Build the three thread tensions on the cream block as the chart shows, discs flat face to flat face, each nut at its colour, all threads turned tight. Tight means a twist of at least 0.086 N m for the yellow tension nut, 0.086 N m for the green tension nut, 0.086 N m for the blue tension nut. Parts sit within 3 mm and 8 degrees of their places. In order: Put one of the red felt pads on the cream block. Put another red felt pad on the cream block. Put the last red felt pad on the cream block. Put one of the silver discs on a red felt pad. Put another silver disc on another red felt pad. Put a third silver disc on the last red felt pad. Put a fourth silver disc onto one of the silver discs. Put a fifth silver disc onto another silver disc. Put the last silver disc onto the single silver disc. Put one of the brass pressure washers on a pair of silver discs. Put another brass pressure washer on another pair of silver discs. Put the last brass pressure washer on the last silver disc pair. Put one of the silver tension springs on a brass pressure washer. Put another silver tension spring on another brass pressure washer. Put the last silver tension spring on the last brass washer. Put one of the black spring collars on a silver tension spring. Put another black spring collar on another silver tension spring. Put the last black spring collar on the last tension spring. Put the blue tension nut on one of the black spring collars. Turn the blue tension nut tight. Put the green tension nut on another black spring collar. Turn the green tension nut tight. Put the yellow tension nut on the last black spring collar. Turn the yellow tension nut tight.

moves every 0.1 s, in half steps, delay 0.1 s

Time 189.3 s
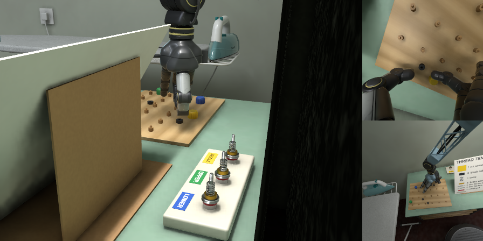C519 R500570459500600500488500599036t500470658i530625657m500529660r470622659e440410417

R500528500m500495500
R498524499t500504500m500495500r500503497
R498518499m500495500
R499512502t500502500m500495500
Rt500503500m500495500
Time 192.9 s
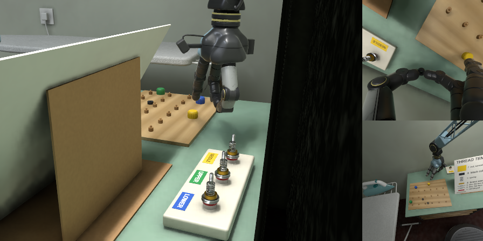C519 R522561432499600500482500598009t500480658i530606671m500512661r470615666e440416400

R488488376501488498500e465498421
R480488373500488500500e461496426
R476490377500490500500e460496432
R473490378500490500500e458496433
R470490377500490500500
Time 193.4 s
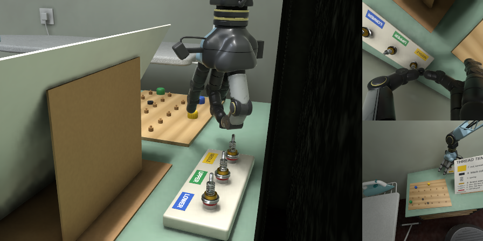C519 R519558400500600500472499596009t500480658i530606671m500512661r470615666e431416380

R471490379499492502500
R475492390497494501500
R477494404498494499500
R480500423
R484504438
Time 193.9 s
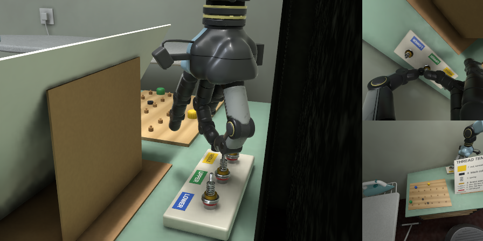C519 R513556370500600500465500594009t500480658i530606671m500512661r470615666e421415366

R492512459
R495514478
R498510490
hold
hold
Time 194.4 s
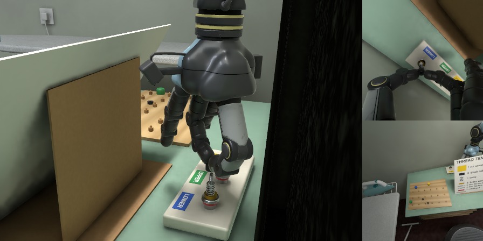C519 R510558360500600500464500593009t500480658i530606671m500512661r470615666e418418361

hold
R500500500
R500504500t500503499m500495497
R502506501
R502506501
R500504500
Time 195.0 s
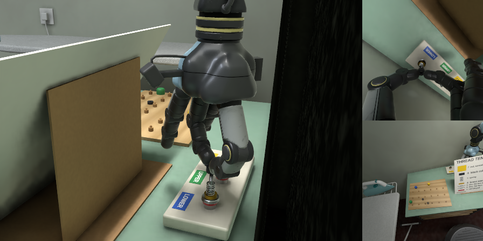C519 R511559360500600500465500593009t500480658i530606671m500512660r470615666e419418361

R498504499
R500504500
R500504500
R500504500
R500506500
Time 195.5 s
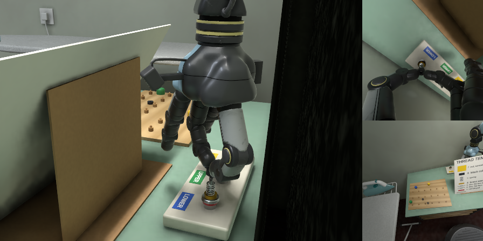C519 R510560360500600500465500593009t500480658i530606671m500512660r470615666e419419361

R500508500
R500508500
R500508500
R500506500
R500506500
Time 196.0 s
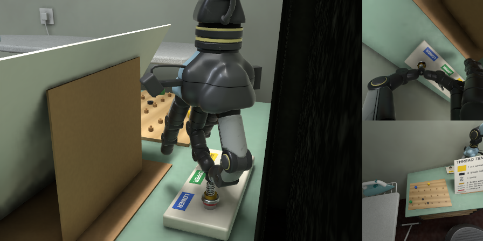C519 R510562360500600500465500594009t500480658i530606671m500512660r470615666e420420361

R500506500
hold
hold
R500500500
hold
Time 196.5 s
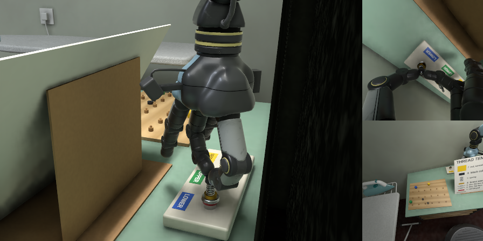C519 R510563360500600500465500594009t500480658i530606671m500512660r470615666e420420361

hold
Rt500501499m500498499
R500498500t500500501m500499500
R500496500t500499500m500501500
R502494501
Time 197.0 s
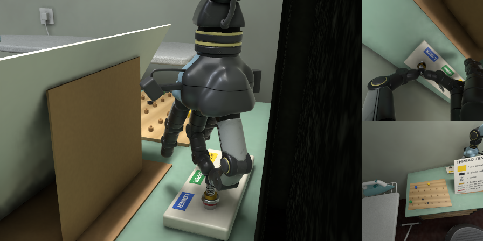C519 R510563360500600500465500593009t500480659i530606671m500512660r470615666e420420361

R500482504t500498500m500502500
R501468512502498501500t500496500i500509494m500507500r500505496
R504462535502496501500t500493499i500514490m500510500r500507494
R506468560500492500500t500491500i500513490m500512500r500507494
R511480593499486502500t500491501i500510492m500510500r500506495
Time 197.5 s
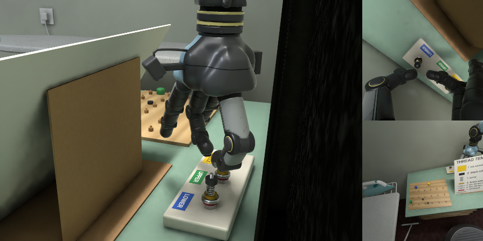C519 R511557363500600501463499593019t500476658i530613666m500518660r470618663e419417362

R511492617499480502500t500495500i500506495r500504496e523488541
R513504627500476500500t500499499i500504497e530496542
R514508629500474500500i500502498e534500546
R515508632500472500500
R513510633500470500500
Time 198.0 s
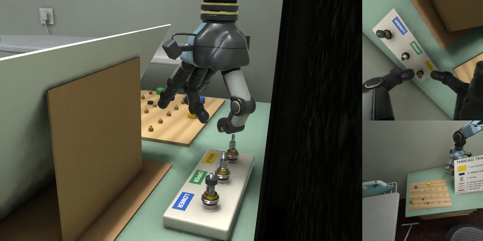C519 R514556396500600500445500583035t500469657i530624658m500528660r470624657e425414373

R511510632500470500500r500501500
R510508629502472501500
R508508624502474501500
R503508611501476498500
R495506594501480498500
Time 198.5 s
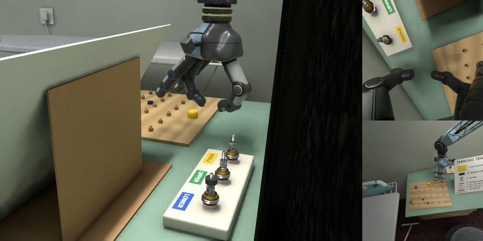C519 R516558430499600500425500566035t500469657i530624657m500528660r470625657e435416388

R485506579500484500500
R465506572502486501500
R447506575502488501500e497484525
R427506579500490500500e492476532
R415508587500492500500e491468544
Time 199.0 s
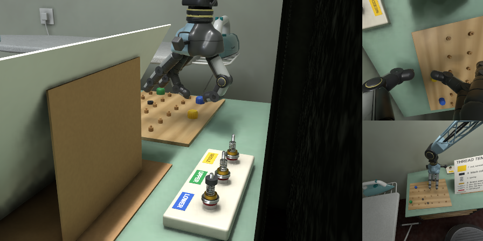C519 R507560451499600500417500555035t500469657i530624657m500528660r470625657e438414398

R406508592
R405508591
R403508588
R405508589502500501500
R413510582
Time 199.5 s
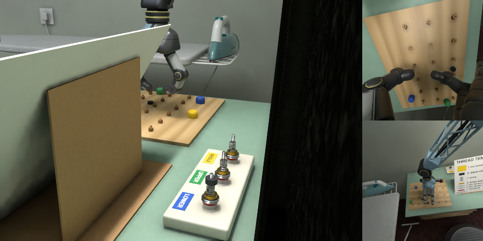C519 R482562475500600500415500553035t500469657i530624657m500528660r470625657e436406414

R422514570
R438520555
R453526542
R473528525
R487524514
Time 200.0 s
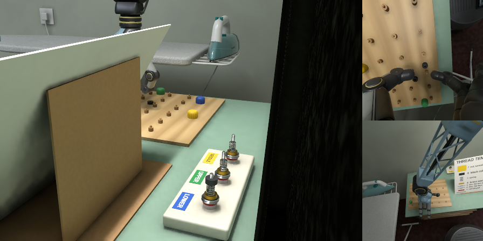C519 R465567490500600500415500553035t500469657i530624657m500528660r470625657e435403430

R497514503
hold
R500500500
hold
hold
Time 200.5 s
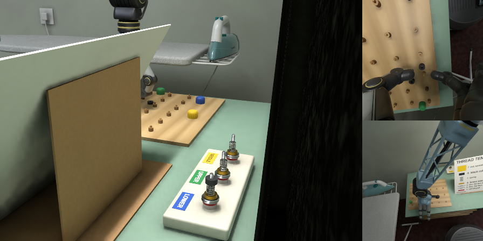C519 R464570491499600500415499553035t500469657i530624657m500528660r470625657e436404432

hold
R498510499t500503500m500496500
R497522501t500505500m500495500
R499528502m500495500
R500524500t500504500m500495500
R499518497m500495500
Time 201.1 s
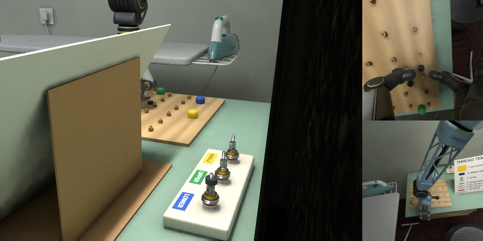C519 R464574491499600500415499553027t500473657i530624657m500524660r470625657e438407434

R500510500t500503500m500495500
Rt500503500m500495500
Rt500504500m500495500
Rt500504500m500495500
Rt500504500m500495500
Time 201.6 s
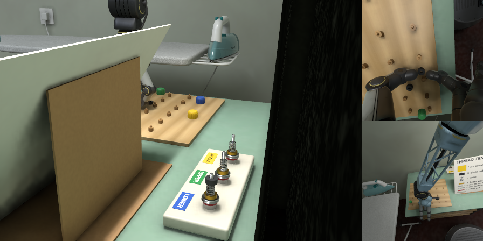C519 R464576491499600500415499553016t500477658i530624657m500517660r470625657e440408435

Rt500504500m500495500
Rt500504500m500495500
Rt500501499i500499501m500497498r500499501
Rt500502498i500493506m500496497r500495504
R500498500r500493506
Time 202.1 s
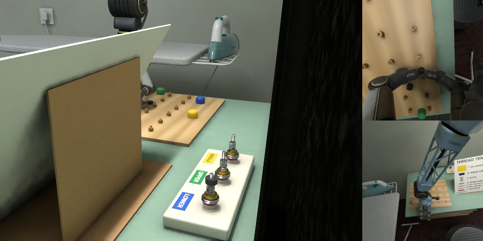C519 R464576491499600500415499553010t500480659i530624657m500513661r470625657e439408435

R500492500i500492506r500493506
R500482500i500492506r500492506
R500474500i500492506
R500468500i500492505r500496503
R498470499i500494504r500495503
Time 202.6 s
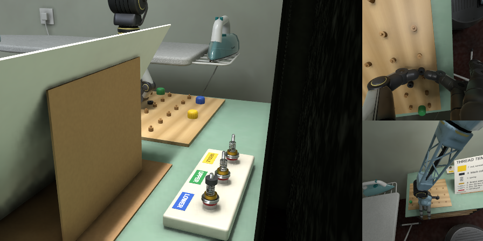C519 R464573491500600500415500553010t500480658i530613666m500513660r470613666e438406434

R499482497
R500494500
Ri500498501r500496502
hold
R501498498
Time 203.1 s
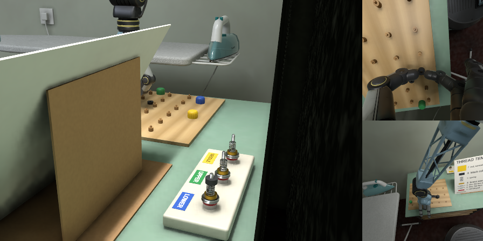C519 R464569491499600500415499553010t500480658i530606671m500513660r470607670e436404432

R505486494
R513474486
R527468468
R547472449
R567478429500500500500e499508429
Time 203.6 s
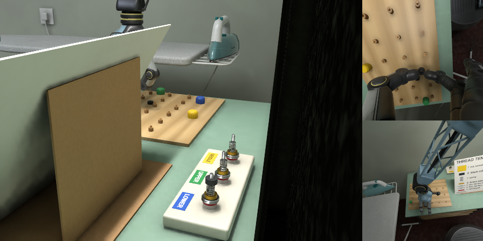C519 R468564487500600500415500553010t500480658i530605671m500513660r470605671e434402428

R580486415e504516423
R585490409e506522424
R586492407
R586492407500504500500
R587494409498510499500
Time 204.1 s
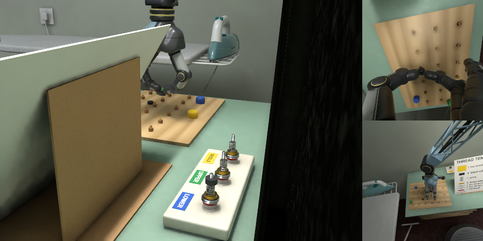C519 R490560464499600500415499553010t500479658i530605671m500513660r470605671e435406408

R585492413498514499500
R580492420498518499500
R572494427499520497500
R560496439501518498500
R549494445501516498500
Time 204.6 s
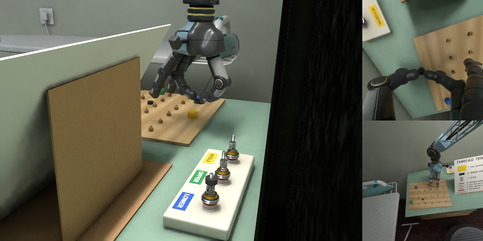C519 R511559443499600500424499565010t500479658i530605671m500513660r470605671e437413397

R535494441498518499500
R523496425498520499500
R514494405498524499500
R506492384501528498500e473498448
R500492377501530498500e469498442
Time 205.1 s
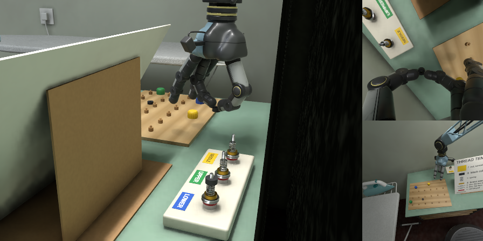C519 R519557423499600500438500578010t500479658i530605671m500513660r470605671e436416389

R495492373500530500500
R494492377498528499500
R493494389498522499500
R493496403500518500500
R495502419500514500500
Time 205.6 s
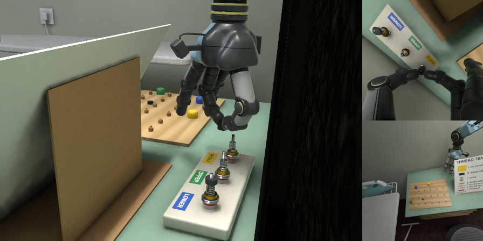C519 R518555392500600500458500591010t500479658i530605671m500513660r470605671e428415376

R496508435499508502500
R499512458497504501500
R500514476498502499500
R500510491
hold
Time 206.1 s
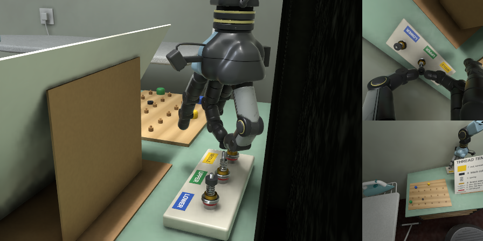C519 R517558379500600500464500593010t500479658i530605671m500513660r470605671e426418370

hold
hold
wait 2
R499502502
R500504504
R501506503
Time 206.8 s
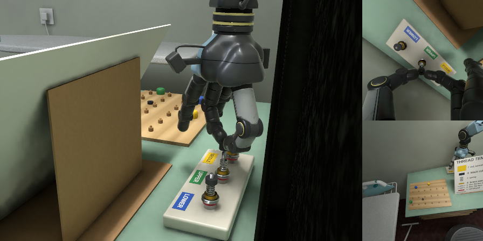C519 R517558379500600500464500593010t500479658i530605671m500513660r470605671e426418370

R500506500
hold
R500504500
R500504500
R500504500
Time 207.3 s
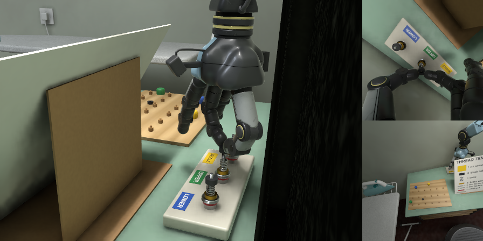C519 R517560379500600500464500593010t500479658i530605671m500513660r470605671e427418370

R500504500
R500506500
R500508500
R500508500
R500506500
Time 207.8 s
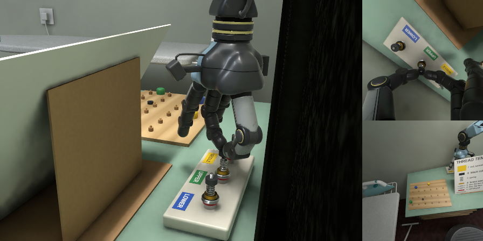C519 R517561379500600500464500593010t500479658i530605671m500513660r470605671e427419370

R500506500
R500506500
R500506500
hold
hold
